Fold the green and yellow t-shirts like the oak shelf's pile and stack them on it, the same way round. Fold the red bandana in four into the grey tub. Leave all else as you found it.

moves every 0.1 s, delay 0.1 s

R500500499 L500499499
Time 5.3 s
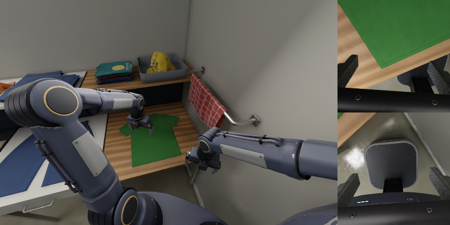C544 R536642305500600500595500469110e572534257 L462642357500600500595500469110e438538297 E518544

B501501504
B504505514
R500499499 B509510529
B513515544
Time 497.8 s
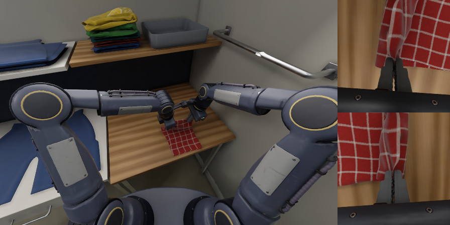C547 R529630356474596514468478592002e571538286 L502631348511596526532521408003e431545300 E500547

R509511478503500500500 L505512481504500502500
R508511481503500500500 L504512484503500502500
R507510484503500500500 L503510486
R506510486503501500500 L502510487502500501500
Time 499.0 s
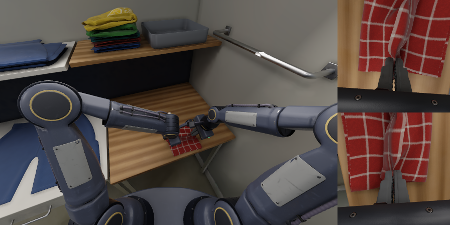C547 R533640342471593522469469590002e576535275 L507641337509594534531530410003e439543299 E500547

R507511488502501499500 L504509491503499502500
R508513485503500499500 L505511489503499502500
R507511487503500500500 L504510490503499502500
R506510488 L502510492503499502500
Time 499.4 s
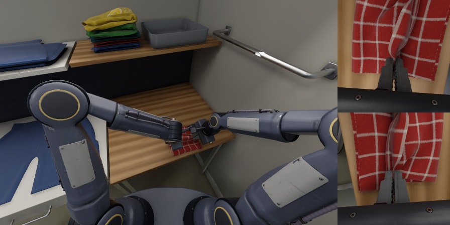C547 R535644338471592525469466589002e577535274 L508644334507592537531534411003e443543299 E500547

R505509488502501500500 L502509492
R504506491503500500500 L500507493502500502500
R504504493502500500510 L500505495502500501510
R503502495500500500506 L500502497501499501505
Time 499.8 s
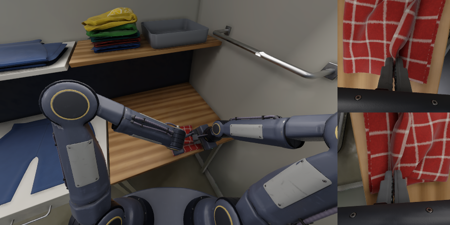C547 R537648334470591528469463588002e578535272 L510648331506591541531537412003e447543300 E500547

R502500497499500499510 L499501498499499501509
L498499498
R500498499498500499508 L499498499498500499515
R500498499498500499500 L500498499
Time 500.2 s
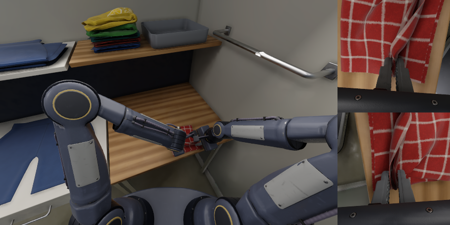C547 R538648333471592527469464588014e578535271 L509648330505592540531536412006e448543300 E500547

R499498499498500499506 L501498499498500499518
R499498498498500499500 L501498498
R500498498498500499506 L500498499498500499506
L500498499
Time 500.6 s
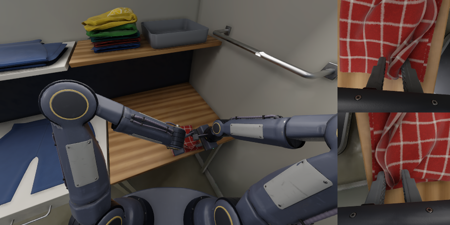C547 R537647333472593524469468589029e578535271 L510648330506593537531534411030e447543300 E500547

R500499498498500499500 L500498498498500499500e495502504
R501499495496500498500 L501499495496500499500
R502500493494500498497 L502501492494500498497
R503500489493501498500 L504501487493500497500
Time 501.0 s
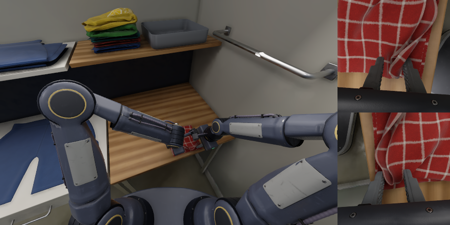C547 R538648331474594520468472591030e577535272 L510648329508594533532529410030e445544301 E500547

R504500486492501497496 L505501484492500497496
R505500485492500497500 L505501483492500497500
R504501486493500497497 L506501483493500497500
R504501487494500498500 L505500484494500498500
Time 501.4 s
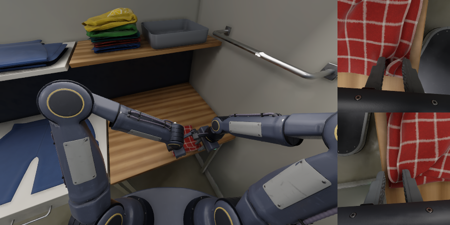C547 R540648326477597509468484593023e577535272 L512648323512597522533517407026e443545302 E500547

R503500488496500499500 L504500485496500499500
R503499489497500499500 L505500485497500499500
R503499490497500499500 L505500485497500499500
R502499492497500499500 L503500489497500499497
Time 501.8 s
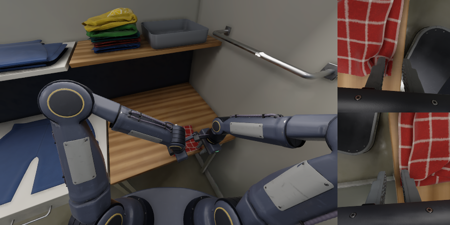C547 R541648322479598504468489594023e577534271 L514648316513598517533511406026e443545303 E500547

R502499494497500499503 L502499492497500499500
R501495496498500499500 L501494496497500499500
R500489499498500499500 L500489498498500499503
R498482501 L500482499
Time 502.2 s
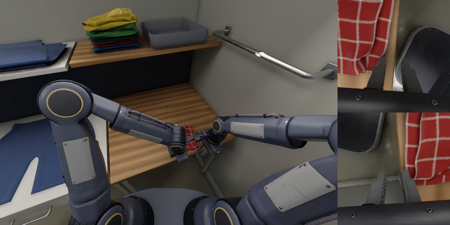C547 R542647320480598500468494594024e577534270 L515647314515598513534507406023e443545303 E500547

R498479502 L500479499
R498484502 L500485499
L500494499
L499499500499500500500
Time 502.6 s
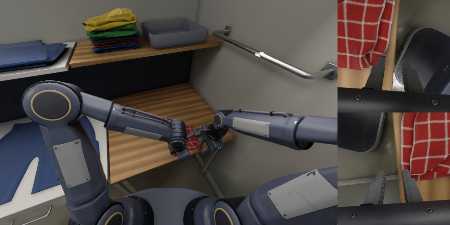C547 R542640321481598499467494594026e577534266 L516641314515598512534507406026e440543300 E500547

R500500499
hold
hold
R495497512499500499503 L495496513499500499503
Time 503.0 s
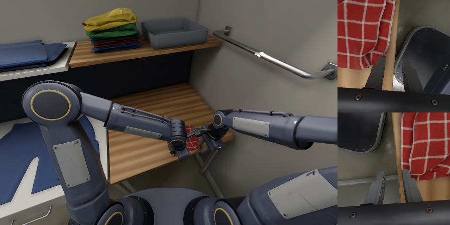C547 R542640321481598499467495594026e577534265 L515641314515598511534506406026e439544300 E500547

R490494526498500499507 L491493526498500499506
R486494533497500499500e487504531 L488493534498500499500
R487495532498499499510 L488495532498501500510
R487497531498499498500 L487496532498501500500
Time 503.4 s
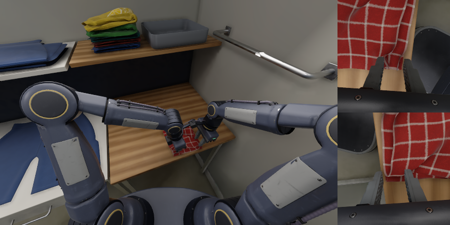C547 R538638331482598496467498594036e575534274 L512638324516598509533503406036e435545302 E500547

R488498531498500498500 L488498532498500500500e489513513
R488501531498500499500 L488501532498500499500
R488503530498500500504 L489503531498500499504
R489506530498500499500 L488505531498500499500
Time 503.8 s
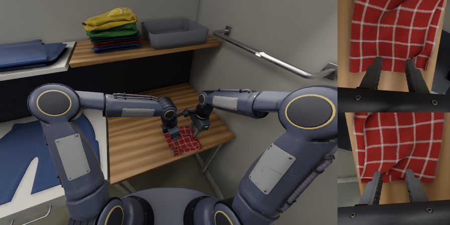C547 R533638344484598492467502594040e569538286 L507638338517598505533499406040e430551306 E500547

R489508531 L488508532498500499500
R489512531499500499500 L488511532498500499500
R490513528498500500500 L490513529
R493508517 L494509518499500500500
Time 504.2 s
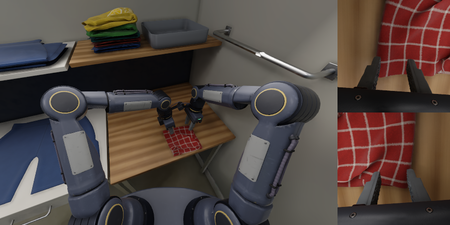C547 R528643357485598490467505594040e564544299 L502642351518598502533495406040e428557312 E500547

R498502505500500500503 L498503505500500500503
L500498499
R500499499
hold
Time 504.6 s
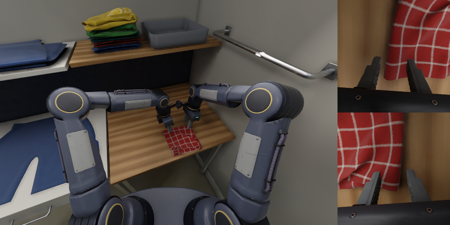C547 R527644360485598489467506594040e562547304 L501644354519598501533495406043e428559314 E500547

R500499499500500500503
R500499499
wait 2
R500503498501500500500 L500503498500500501500
R500506497 L501507498
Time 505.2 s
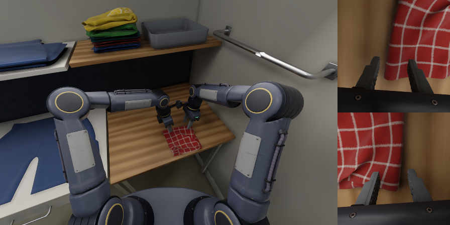C547 R527644360485598489467506594043e562547304 L501644354518598501533495406043e428559314 E500547

R501508496502501499500 L501509497500500501500
R501508496 L501509498501499501500
R500508495502500500500 L501509498
R500508496502500500500 L500508498501500502500
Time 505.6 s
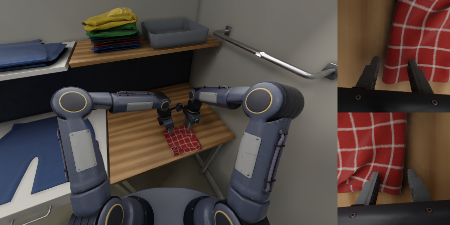C547 R527648359486599491467504594043e562547304 L502648354517599502533496406043e430560315 E500547

L500505498
hold
L500499499
hold
R500500499 L500499499
R500501499 L500501499
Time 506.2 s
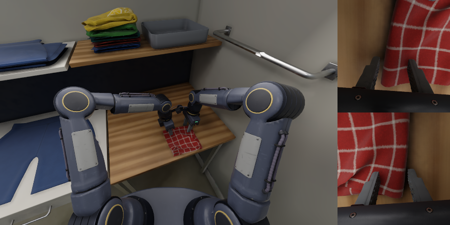C547 R527649358486599493467503594043e562547303 L502649353515599503533497406043e431560316 E500547

R500502499 L500502499
R500502499 L500503499
R500503499 L500502499
R500503499 L500502499
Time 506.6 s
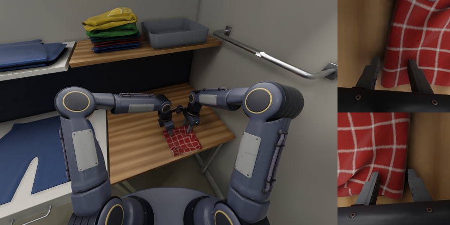C547 R527650358486599493467503594043e562547304 L502650353515599503533497406043e431561316 E500547

R500503499 L500503499
R500502499 L500503499
R500502499 L500503499
R500502499 L500502499
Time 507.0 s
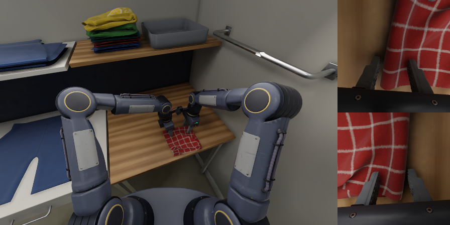C547 R527652358486599493467503594043e562548304 L502652353515599503533497406043e431561316 E500547

R500503499 L499503499
hold
R500503499500500500495 L500503499500500500495
hold
L500502499
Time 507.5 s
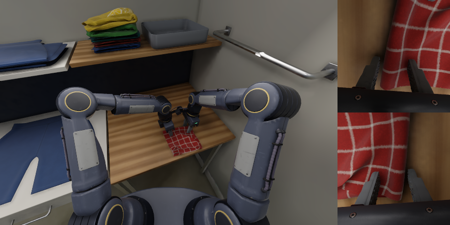C547 R527652359486599493467503594043e562548305 L502652354515599503533497406043e431561317 E500547

hold
R500502500
L499502500500500500497
L499502500500500500490
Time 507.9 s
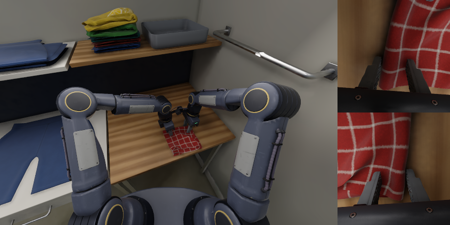C547 R527652358486599492467503594038e562548305 L502652353516599502533497406038e431561317 E500547

hold
L499502500501500500509
hold
R500501499
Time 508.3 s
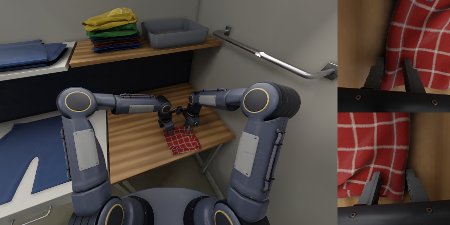C547 R527652358486599492467503594038e562548305 L502652353516599502533497406029e431561317 E500547

hold
R500502500501500500495 L500502499500500501496
hold
hold
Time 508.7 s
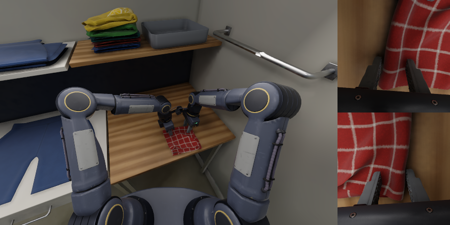C547 R527652358486599492467503594038e562548305 L502652354516599502533497406038e431561317 E500547

hold
R500502499500500500496 L500503499501500500496
L500502498
R500502498500500500495 L500502498500500500495
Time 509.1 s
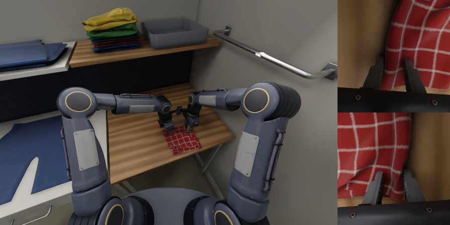C547 R528652358486599492467503595030e562548305 L502652354515599502533497406030e431561317 E500547

R501502497 L500503498
R501502497501500500496 L500502498500500500496
R501502497 L500502497
R501502497500500500495 L500502497500500500495
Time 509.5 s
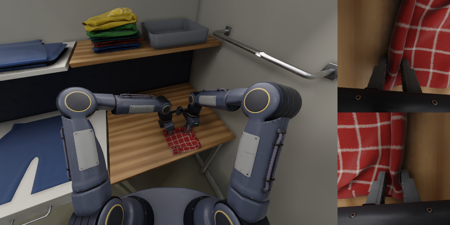C547 R528652358487599492467503595022e562548305 L502652353515599502533497406022e431561317 E500547

R501502496 L501502497
R501502496499500500495 L500502497500500500495
L500502496
R501502497500500500495 L500503496500500500495
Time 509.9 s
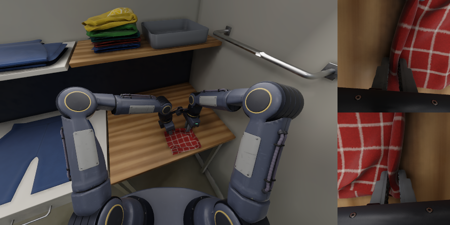C547 R528652357487599492467503594014e562547304 L503652352516599502533497406014e431561316 E500547

R502502496 L500503496
R502503496500500500497 L500502496499500500495
R502503496 L500502496
R502503496499500500500 L500502497
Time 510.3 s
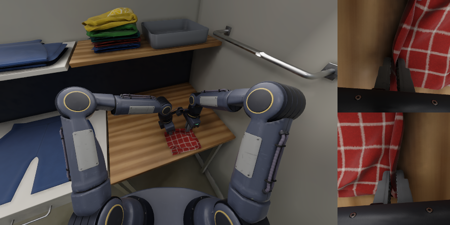C547 R528652356486599493467503594008e563547304 L503652352516599502533497406009e431561316 E500547

R502502496 L500502496
R501502496 L501503496
R501503496 L500502496
R502503496 L500502496
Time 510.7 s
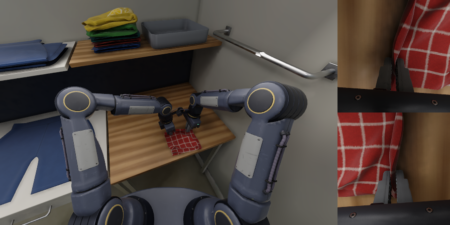C547 R528652356486599492467503594007e563547303 L503652351516599502533496406007e431560316 E500547

R502502496499500499500 L500502496
R502502496
L500503497499500500500
hold
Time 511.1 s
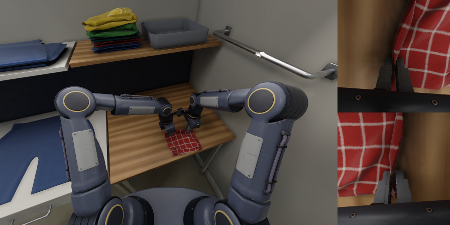C547 R529652355487599491467504594007e563546303 L503652350516599502533496406007e431560316 E500547

R501503498 L499502498
hold
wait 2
R501496498501500501500 L500496497501500501500
R501490497502500501500 L500490497502500501500
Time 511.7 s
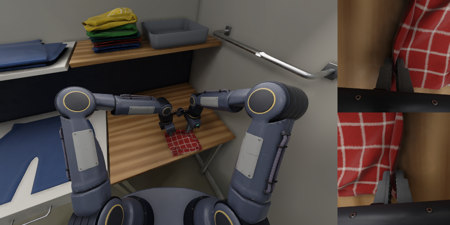C547 R529652355487599491467504594007e563546303 L503652350516599501533495406006e431560316 E500547

R501485497503500501500 L500485497504500501495
R500484498503500501495 L500483497504500501500
R500484499503500501500 L501483497503500501500
R500484499503499501500 L501484497503500501500
